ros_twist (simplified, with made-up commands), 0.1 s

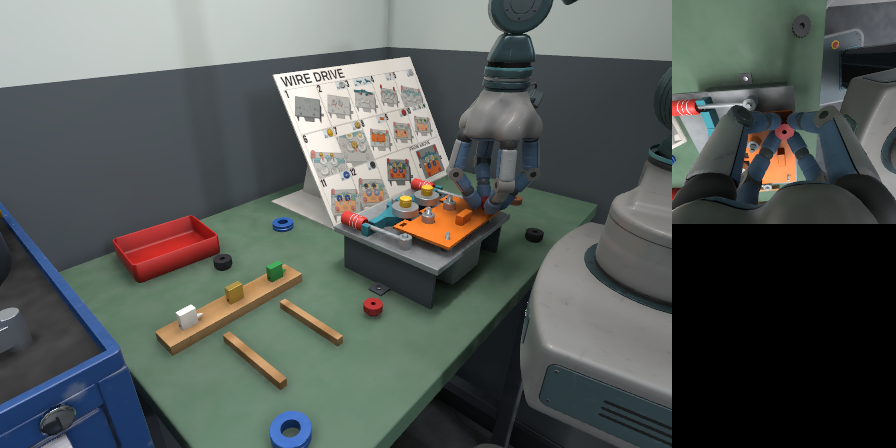R 281 -78 110, -1 2 -100, -54 84 3, 18, tips 0 -18 156, 19 0 157, 0 19 156, -18 0 156. Base. Camera 133 524 364, 52 -72 -45, -82 -58 -1

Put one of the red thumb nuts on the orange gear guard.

twist: {linear: {x: -0.008, y: 0.010, z: 0.009}, angular: {x: -0.06, y: 0.01, z: -2.08}}
gripper: {position: 0.004}
thumb: {thumb_x: 0.000, thumb_y: 0.000, thumb_z: 0.000}
index: {index_x: 0.000, index_y: 0.000, index_z: 0.000}
middle: {middle_x: 0.000, middle_y: 0.000, middle_z: 0.000}
ring: {ring_x: 0.000, ring_y: 0.000, ring_z: 0.000}
cmd_vel: {linear: {x: 0.000, y: 0.000}, angular: {z: 0.00}}
